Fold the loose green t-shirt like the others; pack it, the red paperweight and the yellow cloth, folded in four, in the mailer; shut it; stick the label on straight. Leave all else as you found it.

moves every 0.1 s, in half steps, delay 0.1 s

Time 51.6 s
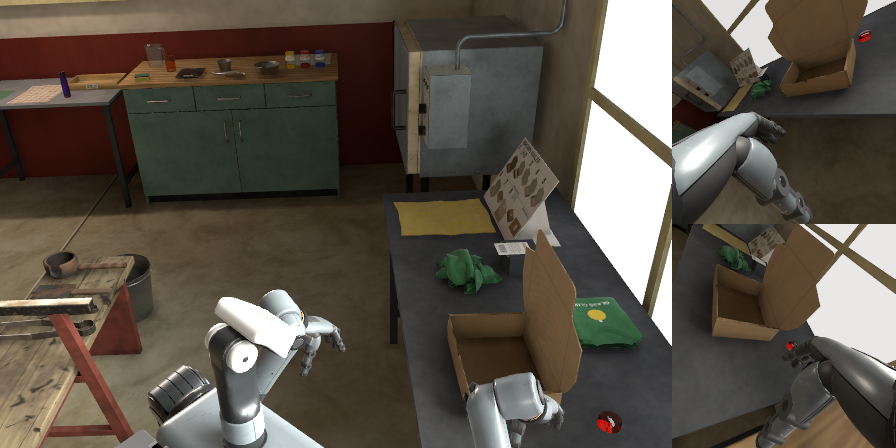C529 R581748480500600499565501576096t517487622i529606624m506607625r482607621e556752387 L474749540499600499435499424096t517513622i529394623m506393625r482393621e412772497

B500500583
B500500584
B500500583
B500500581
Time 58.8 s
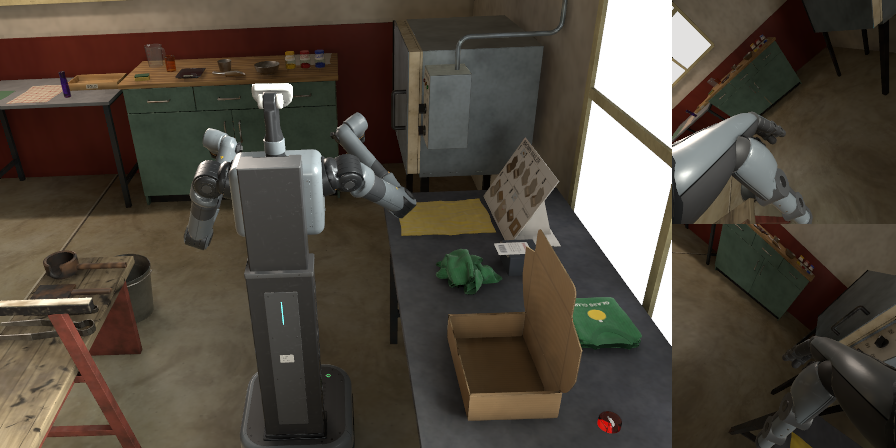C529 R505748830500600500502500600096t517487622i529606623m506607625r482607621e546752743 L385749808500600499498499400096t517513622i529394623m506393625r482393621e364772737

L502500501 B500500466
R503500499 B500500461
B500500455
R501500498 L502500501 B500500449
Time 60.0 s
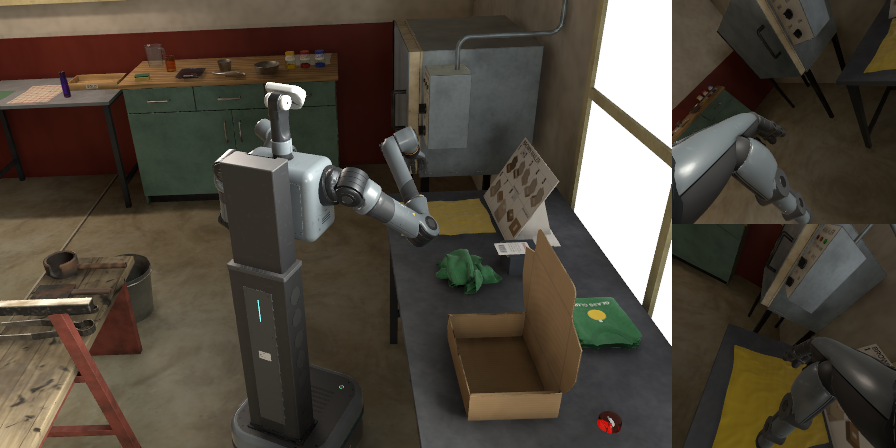C529 R565748783500600499550501587096t517487622i529606623m506607625r482607621e557752684 L448749822499600499451499413096t517513622i529394623m506393625r482393621e397772770

B500499415
B500499413
B500499413
B500499413
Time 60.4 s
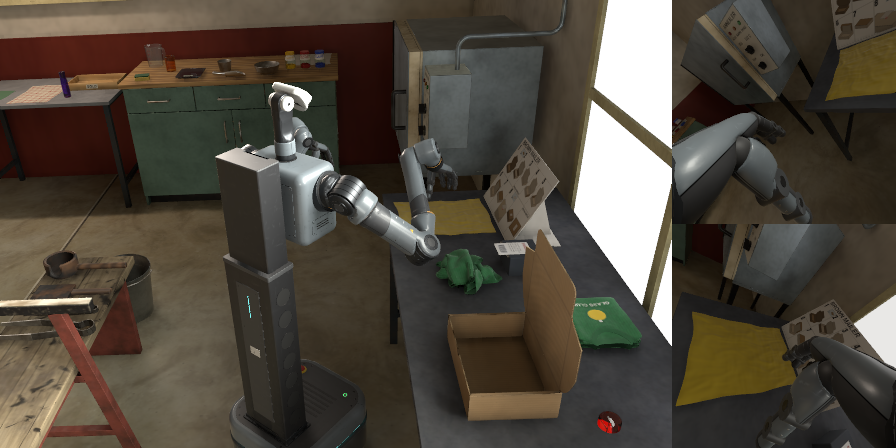C529 R581748754500600499567501574096t517487622i529606623m506607625r482607621e553752662 L476749817499600499433499426096t517513622i529394623m506393625r482393621e412772777

L500498500 B500499415
B500499416
B500499418
B499499420
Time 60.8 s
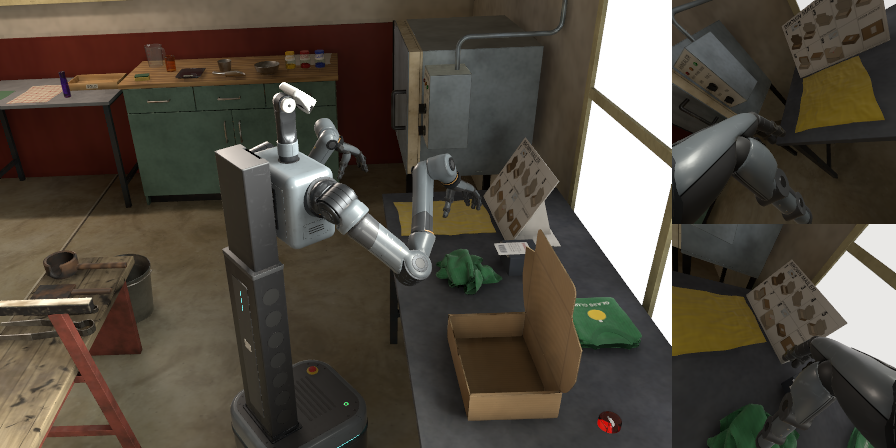C529 R593748712500600500586501552096t517487622i529606623m506607625r482607621e538752629 L510749803499600500415499448096t517513622i529394623m506393625r482393621e440772783

B499499423
B500499425
B500499429
B499499435
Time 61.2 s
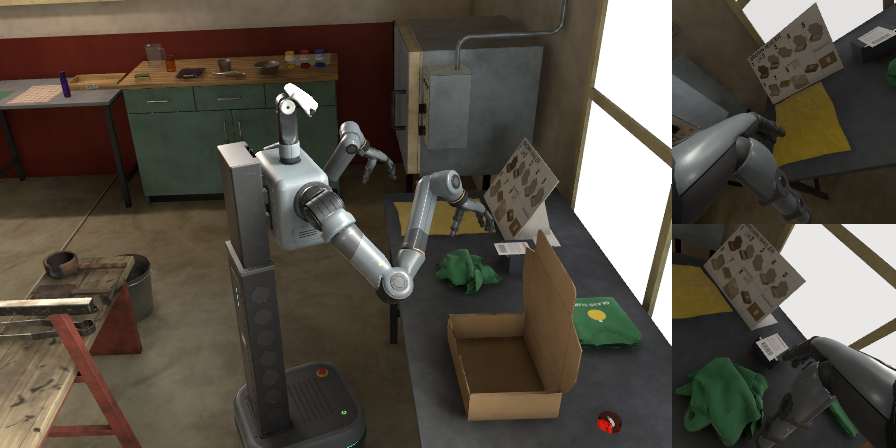C529 R594748682500600500594500534096t517487622i529606623m506607625r482607621e526752614 L530749787499600500406499466096t517513622i529394623m506393625r482393621e456772782

B499499440
R497498501 L497500501 B500499445
R499498502 L497500501 B500499451
B499499458
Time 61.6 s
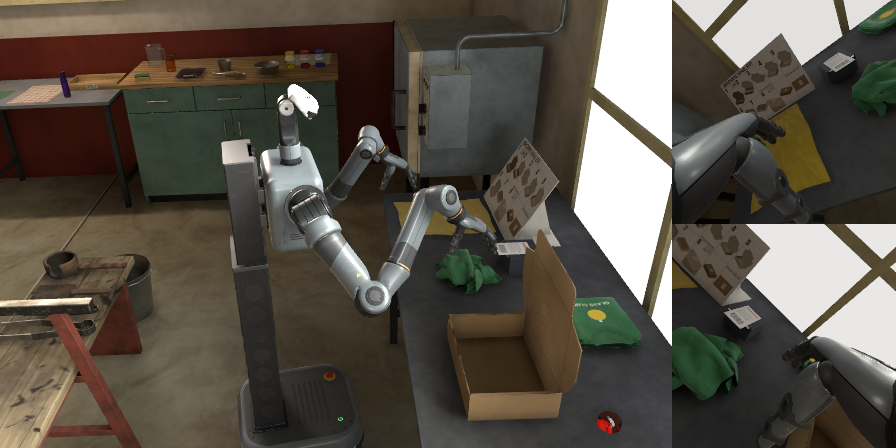C529 R588748651500600500599500514096t517487622i529606624m506607625r482607621e507752598 L548749767499600500401499486096t517513622i529394623m506393625r482393621e475772777

L499500502 B499499464
B500499469
R499498502 B500499475
B500499483
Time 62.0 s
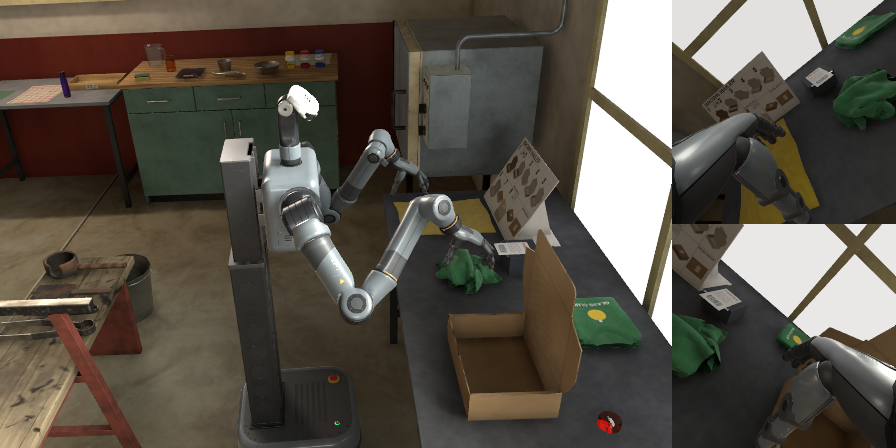C529 R583748636500600500600500503096t517487622i529606623m506607625r482607621e498752592 L555749756499600500400499496096t517513622i529394623m506393625r482393621e482772773

R501500503 L499500502 B499499491
L498500504
hold
R499500502
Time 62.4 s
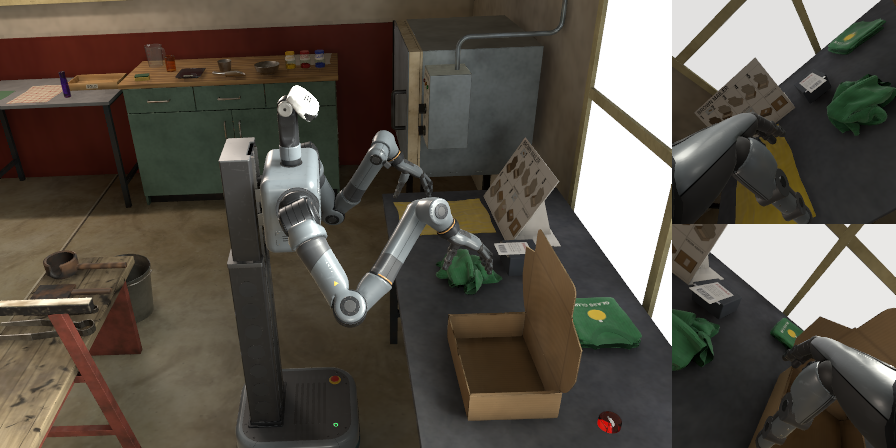C529 R582748633500600500600500501096t517487622i529606624m506607625r482607621e496752591 L556749754499600500400499499096t517513622i529394623m506393625r482393621e483772773

hold
hold
hold
L505508489500498500500t500499500i500501500m500501500r500501500 B500500500
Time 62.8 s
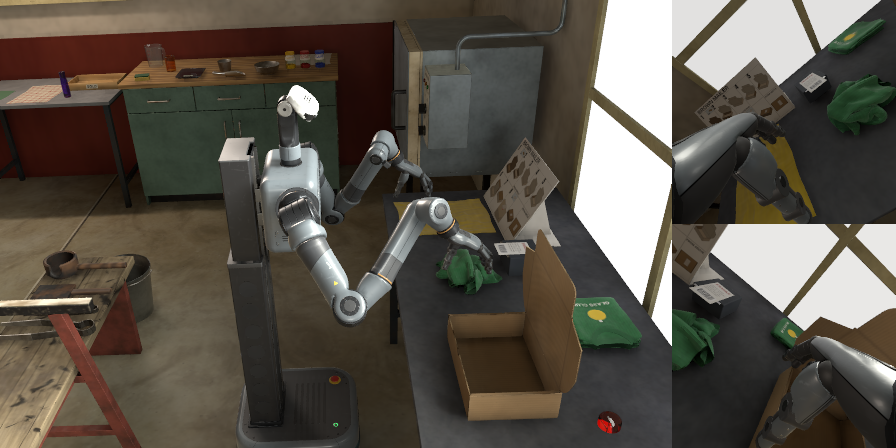C529 R582748634499600500600501501096t517487622i529606623m506607625r482607621e496752591 L556749754499600500400499499096t517513622i529394623m506393625r482393621e483772773

L513518475500496500500t500494502i499506501m500507500r501507500
L522528460500492500500t500489502i499511501m500512500r501512500
L529536449500490500500t500486501i499514501m500512500r501512500
L531538444500488500500t500488500i499512500m500512500r501512500
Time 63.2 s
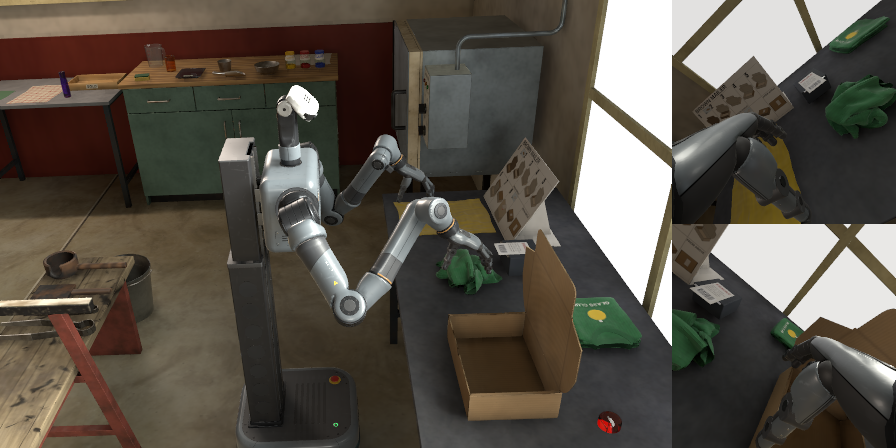C529 R582748634500600500600500501096t517487622i529606623m506607625r482607621e496752591 L559753748499600500400499494085t517504624i528403625m506402625r483403621e484772771

L531538444499490497500t500491499i499511500m500512500r501512500
L531538446499490497500t500490500i499511500m500512500r501512500
L529540445498490499500t500495500i500501500m500501500r501506500
L530540443500488500500t500484499i500506499m500502499r500504500
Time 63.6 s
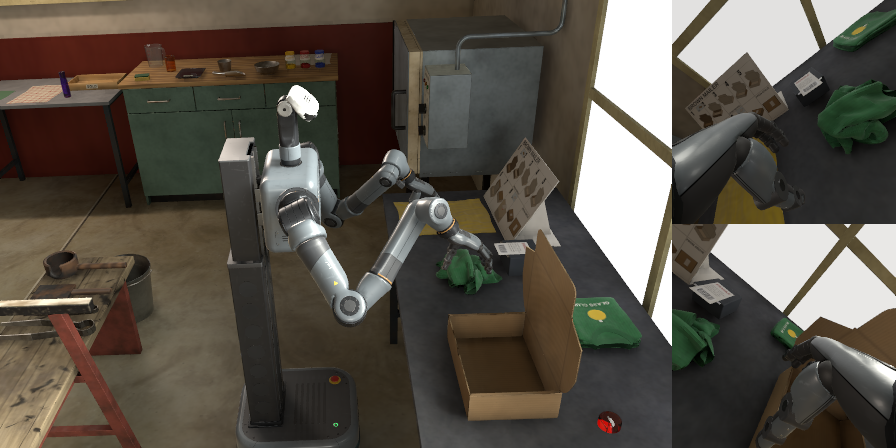C529 R582748634500600500600500501096t517487622i529606623m506607625r482607621e496752591 L566761737499600500401499487060t517493623i527417625m506415625r484416621e485773768

L531540446501488498500t500497500i500504500m500505500r500503500
L531542446499488497500t500498500m500505500
L529544449498488499500t500501500i500501500m500501500r500502500
L525550454500492500500t501488498i500506499m500501499
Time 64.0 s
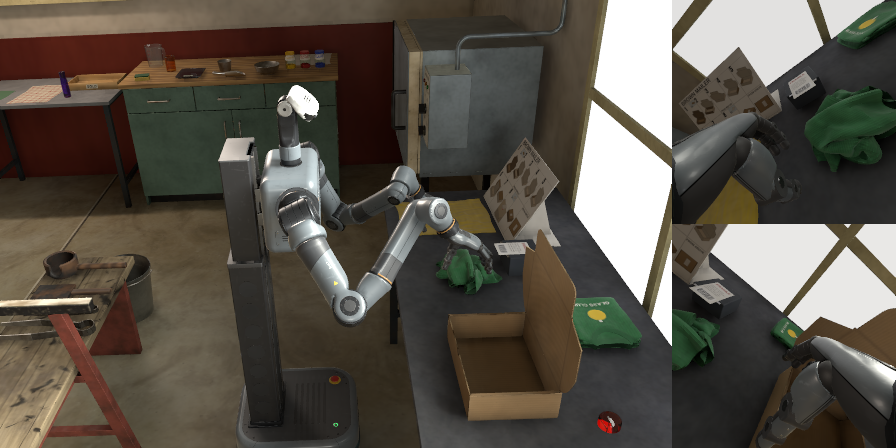C529 R582748634500600500600501501096t517487622i529606623m506607625r482607621e496752591 L573771724500600500403500477048t517485624i526422625m506420624r485421621e489773760

L522556460501496498500t499500500i500499500m500502500
L517564472t500503500i500499500
L509568484498498499500
L505558494i500499500
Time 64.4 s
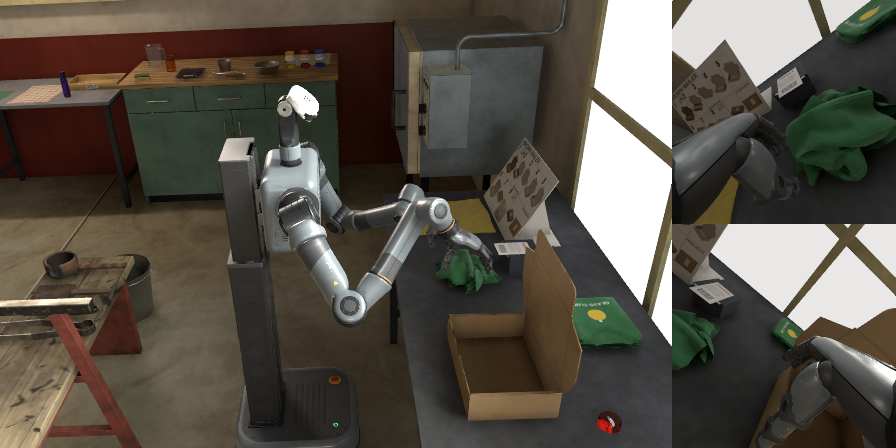C529 R582748633499600500600501501096t517487622i529606623m506607625r482607621e496752591 L577782717500600501403500474044t517482623i526422624m506421624r485421621e488774758

L502542496
L501522498
hold
hold
